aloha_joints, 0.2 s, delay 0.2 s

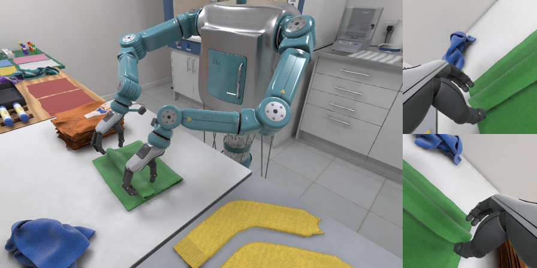R joints 79 28 -98 85 35 -60 80, 594 -131 866, 4 0 -100, 100 -6 4, 50, tips 15 14 124, 21 79 125, 4 79 125. L joints 56 19 -58 78 20 -68 50, 612 112 867, 3 0 -100, -100 0 -3, 50, tips 15 -14 124, 21 -80 125, 4 -79 125. Torso joints 331. Base. Camera 829 596 1364, -58 -61 -54, -72 69 0
[0.974, 0.324, -1.016, 1.354, 0.355, -1.196, 0.878, 0.52, 0.015, -0.014, 0.124, 0.021, -0.080, 0.125, 0.004, -0.079, 0.125, 1.381, 0.485, -1.709, 1.479, 0.617, -1.048, 1.401, 0.52, 0.015, 0.014, 0.124, 0.021, 0.079, 0.125, 0.004, 0.079, 0.125, 0.331, 0.000, 0.000, 0.000]

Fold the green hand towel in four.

[0.891, 0.376, -1.041, 1.510, 0.150, -1.153, 1.014, 0.53, 0.015, -0.014, 0.124, 0.021, -0.080, 0.125, 0.004, -0.079, 0.125, 1.351, 0.520, -1.748, 1.615, 0.357, -1.104, 1.595, 0.52, 0.015, 0.014, 0.124, 0.021, 0.078, 0.125, 0.004, 0.080, 0.125, 0.331, 0.000, 0.000, 0.000]
